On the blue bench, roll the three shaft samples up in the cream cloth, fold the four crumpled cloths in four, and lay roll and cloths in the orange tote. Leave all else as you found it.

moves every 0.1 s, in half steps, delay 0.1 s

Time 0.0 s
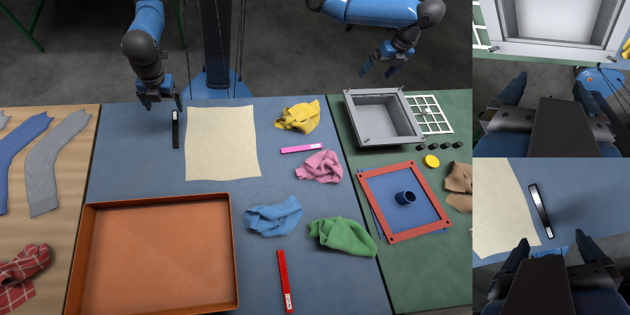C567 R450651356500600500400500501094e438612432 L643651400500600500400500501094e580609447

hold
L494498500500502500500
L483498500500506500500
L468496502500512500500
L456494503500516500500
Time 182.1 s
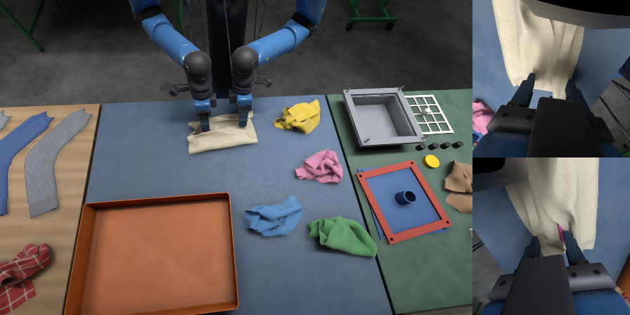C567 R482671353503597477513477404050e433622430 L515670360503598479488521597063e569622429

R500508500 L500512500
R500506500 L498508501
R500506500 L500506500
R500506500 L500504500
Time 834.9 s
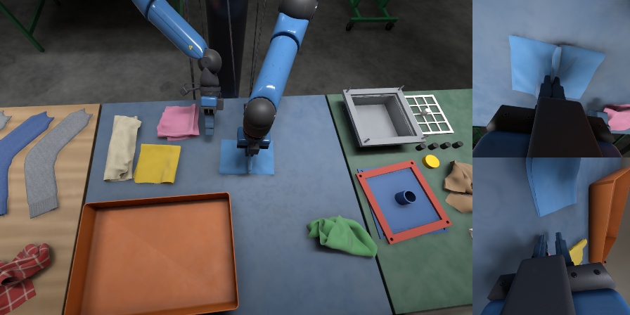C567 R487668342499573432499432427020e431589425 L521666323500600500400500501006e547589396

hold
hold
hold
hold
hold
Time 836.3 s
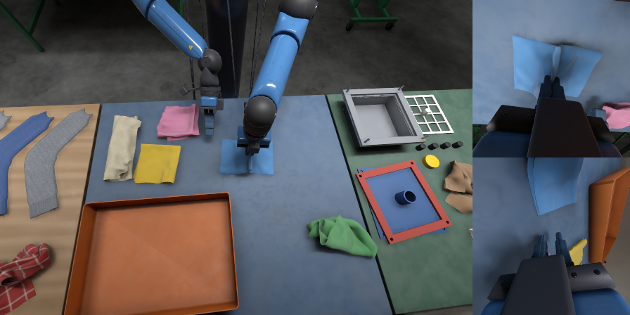C567 R487668342499573432499432427020e431589425 L521664323500600500400500501006e547589397

L500478500
L500482500
L500486500
L500492500
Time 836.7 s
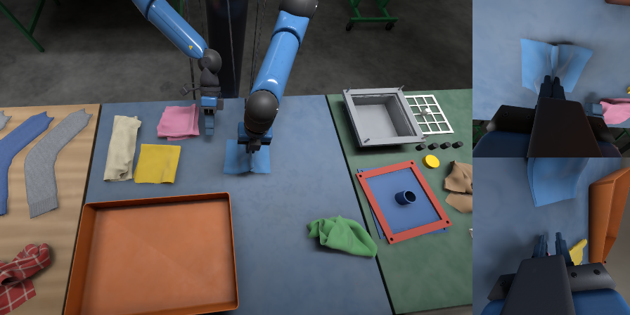C567 R487668342499573432499432427020e431589425 L521659323500600500400500501006e548589398

L500496500
hold
hold
hold
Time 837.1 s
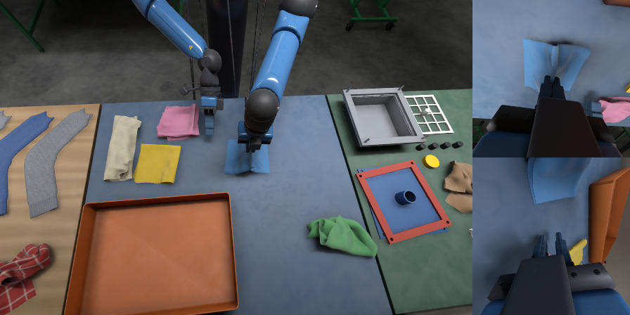C567 R487668342499573432499432427020e431589425 L521658323500600500400500501006e548590398

hold
hold
hold
hold
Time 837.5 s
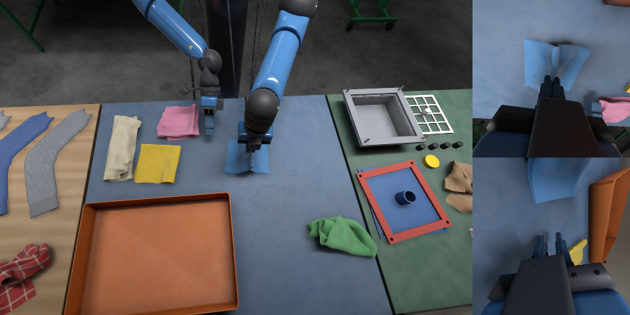C567 R487668342499573432499432427020e431589425 L521658323500600500400500501006e548590398

hold
hold
hold
hold
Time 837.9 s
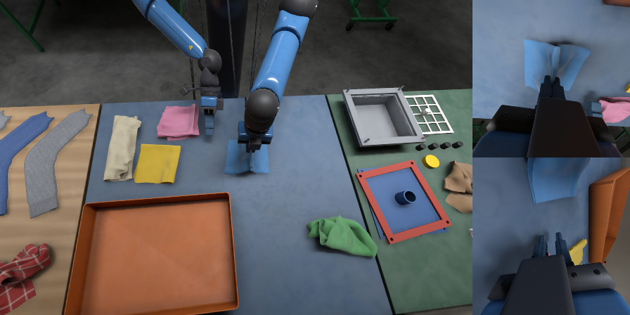C567 R487668342499573432499432427020e431589425 L521658323500600500400500501006e548590398

hold
hold
hold
hold
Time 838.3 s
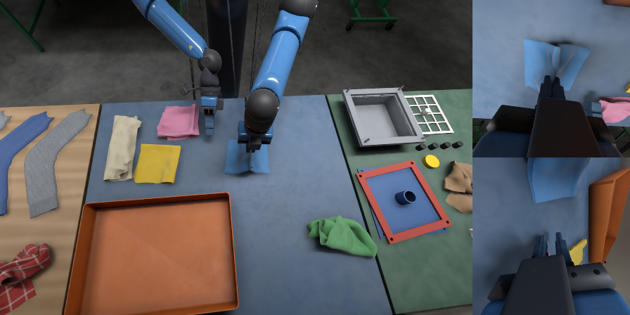C567 R487668342499573432499432427020e431589425 L521658323500600500400500501006e548590398

hold
hold
hold
hold
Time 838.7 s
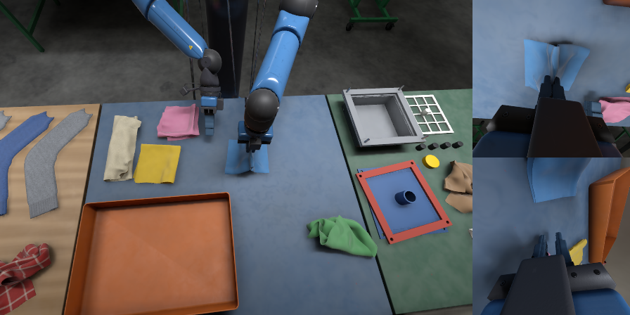C567 R487668342499573432499432427020e431589425 L521658323500600500400500501006e548590398

hold
hold
hold
hold
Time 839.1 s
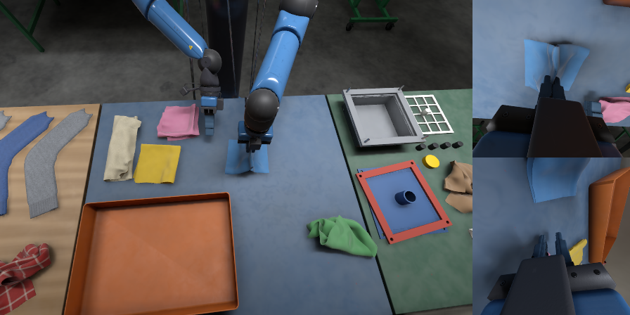C567 R487668342499573432499432427020e431589425 L521658323500600500400500501006e548590398

hold
hold
hold
hold
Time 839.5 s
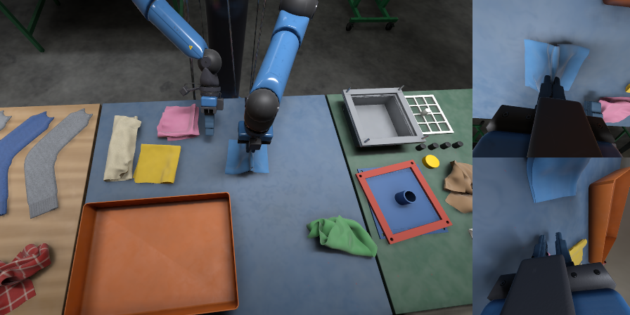C567 R487668342499573432499432427020e431589425 L521658323500600500400500501006e548590398

hold
hold
hold
hold
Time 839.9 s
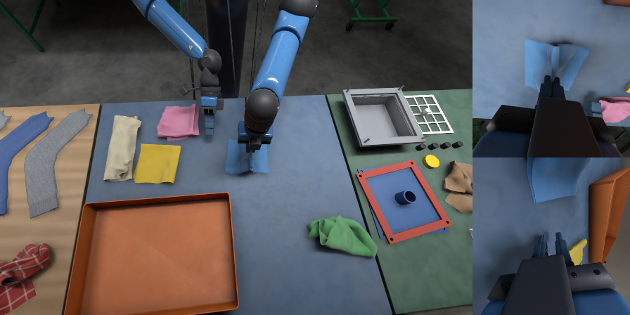C567 R487668342499573432499432427020e431589425 L521658323500600500400500501006e548590398

hold
hold
hold
hold
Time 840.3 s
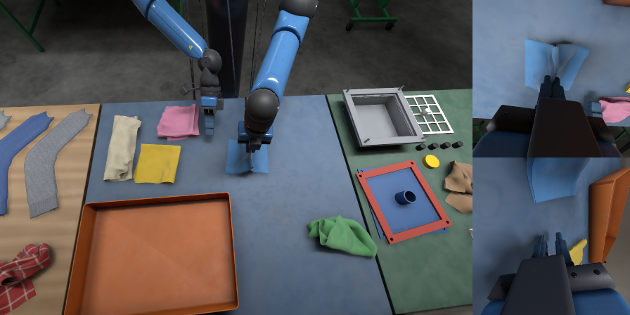C567 R487668342499573432499432427020e431589425 L521658323500600500400500501006e548590398

hold
hold
hold
hold
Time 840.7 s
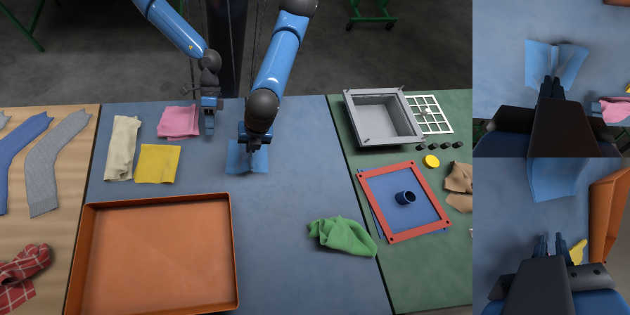C567 R487668342499573432499432427020e431589425 L521658323500600500400500501006e548590398

L500494500
L502488499
L504480499
L504474500
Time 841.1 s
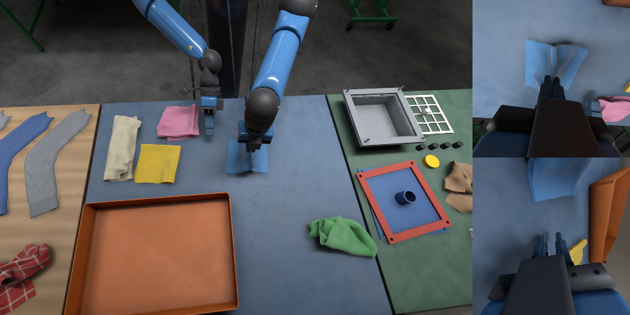C567 R487668342499573432499432427020e431589425 L521657323500600500400500501006e548590398

L508466499
L516460498
L531460496
L543466496
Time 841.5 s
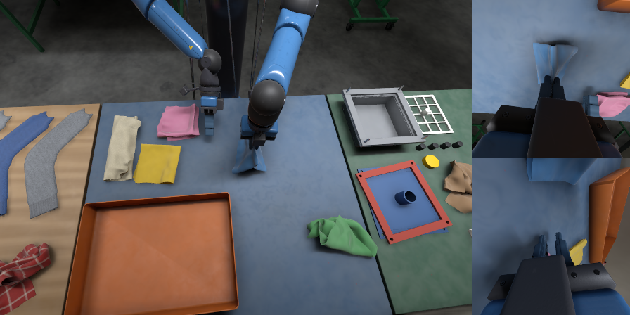C567 R487668342499573432499432427020e431589425 L524650323500600500400500501006e549590399

L554472496
L561480495499500498500
L562486494499500496500
L562490494500500496500
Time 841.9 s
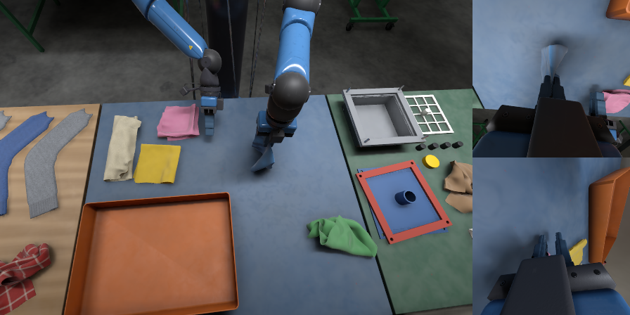C567 R487668342499573432499432427020e431589425 L537643321500600499400500501006e551590400

L562494494501500493500
L564498494501500491500
L565500496499500492500
L565500496499500492500
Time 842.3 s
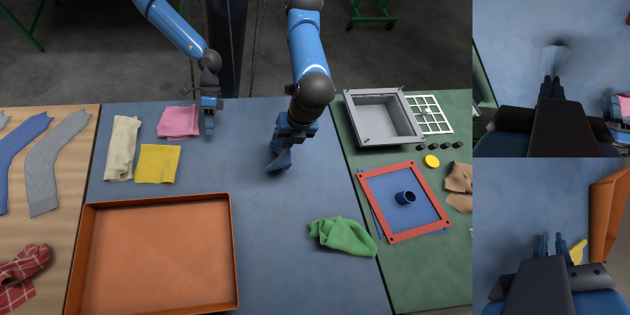C567 R487668342499573432499432427020e431589425 L549642320504600500400504502006e552590400

L565498496499500492500
L565498496499500492500
L565500496501500493500
L564500494501500493500
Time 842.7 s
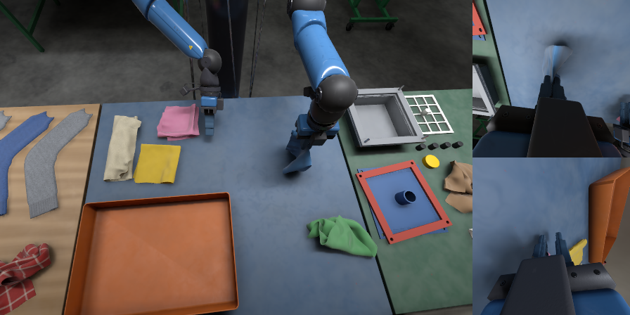C567 R487668342499573432499432427020e431589425 L563642319510600499400510502006e554590399

L564498494499500492500
L563500496499500492500
L563502496500500489500
L565502496500500489500
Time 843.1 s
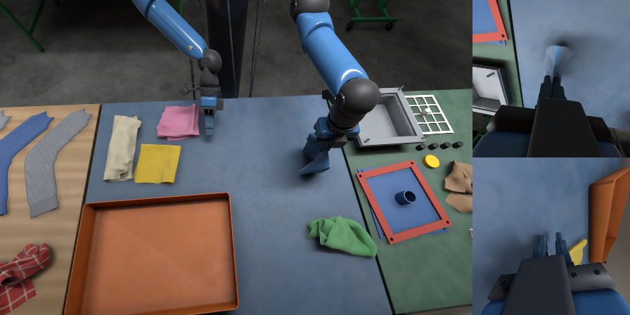C567 R487668342499573432499432427020e431589425 L577642318515599499401515502006e556590397

L565502496499500487500
L564506498499500487500
L558506498499500487500
L549504498500500489500
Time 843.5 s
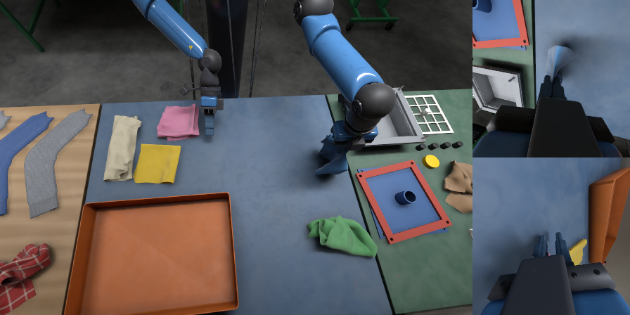C567 R487668342499573432499432427020e431589425 L593643317524597499403524502006e558589395

L540502497501500491500
L532504498500500494500
L523502499500500494500
L515500500
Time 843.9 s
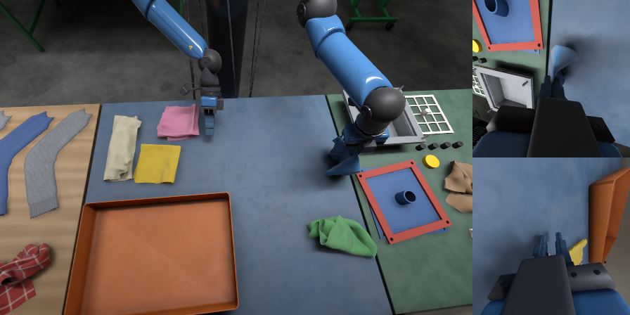C567 R487668342499573432499432427020e431589425 L601644316529596499404529502006e560589393

L506500500
hold
hold
hold
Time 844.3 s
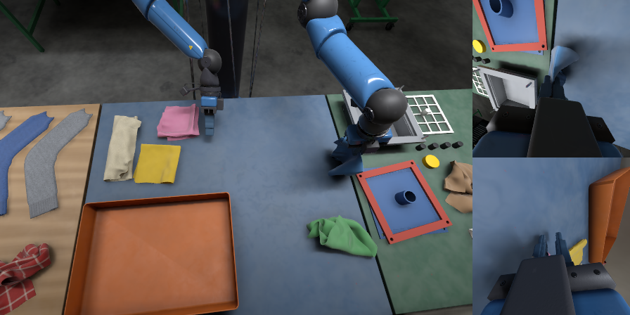C567 R487668342499573432499432427020e431589425 L603645316531595499405531502006e560588393

hold
hold
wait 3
L500500500499500498500
L500502500500500494500
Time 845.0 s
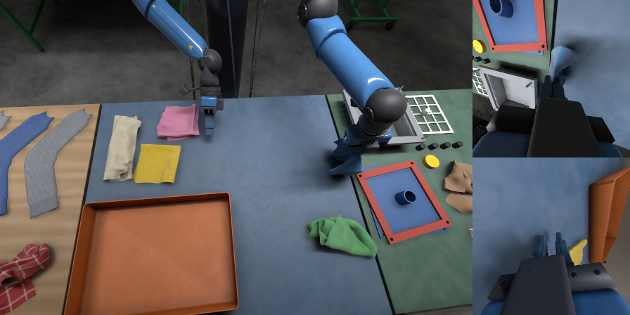C567 R487668342499573432499432427020e431589425 L603644316531595499405531502006e560588393

L500502500501500491500
L501504502499500487500
L503504501498500484500
L503506501499500481500
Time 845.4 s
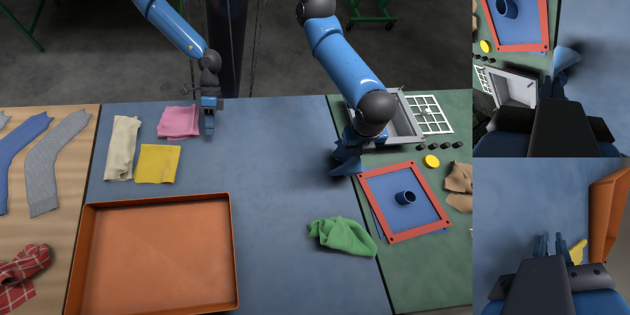C567 R487668342499573432499432427020e431589425 L603645317539592499408539501006e559589394

L502506499501500480500
L500506500500500478500
L502506499500500478500
L503508501501500480500
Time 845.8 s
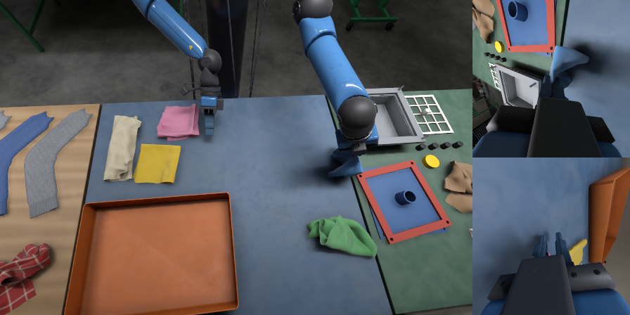C567 R487668342499573432499432427020e431589425 L604647316554584499416554501006e557589395

L501506502499500481500
L500506500498500479500
L500504500499500481500
L500502500501500487500
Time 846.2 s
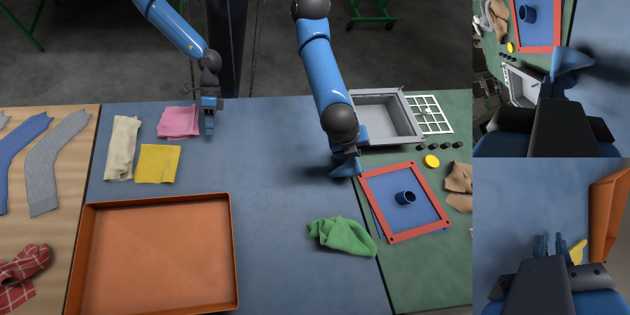C567 R487668342499573432499432427020e431589425 L604648316565576498424565501006e556589395

L500502500501500491500
L502500499500500494500
hold
hold
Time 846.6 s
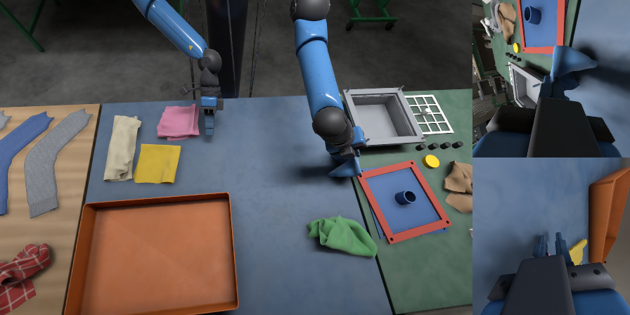C567 R487668342499573432499432427020e431589425 L604649316569572499428569501006e555589395

hold
hold
hold
hold
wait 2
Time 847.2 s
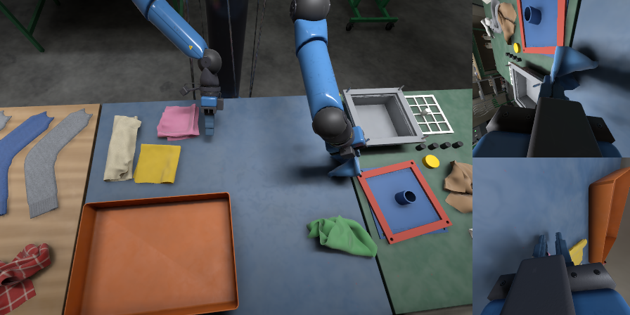C567 R487668342499573432499432427020e431589425 L604649316569572499428569501006e555589395

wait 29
L498498501
L497494499
L497488497
L492484497
L483486496
